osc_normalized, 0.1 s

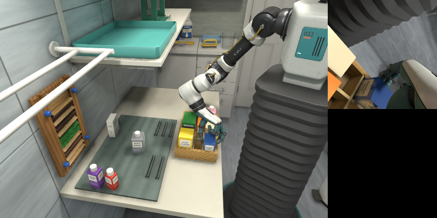R 323 -223 86, 34 18 -92, -47 88 0, 53, tips 15 13 124, 23 80 125, 6 80 125, -10 40 63, -21 39 56. Base. Camera 989 102 696, -64 -55 -54, -65 76 -2

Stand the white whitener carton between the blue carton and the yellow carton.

[0.000, 0.000, 0.000, 0.000, 0.000, 0.000, -0.08, 0.003, 0.007, 0.000, 0.000, 0.000, 0.000, 0.000, 0.000, 0.000, 0.001, 0.002, 0.016, 0.000, 0.000, 0.000, 0.000, 0.000, 0.000]
